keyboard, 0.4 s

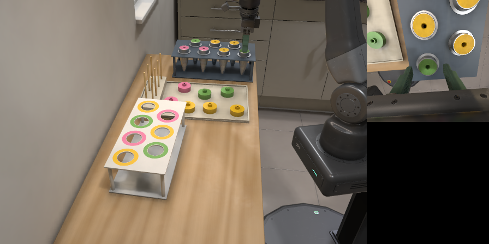R 236 597 1298, 0 100 0, 13 0 99, 58. Base. Camera 737, 0 60 80, 100 1 0

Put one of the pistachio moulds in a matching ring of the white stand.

> f22
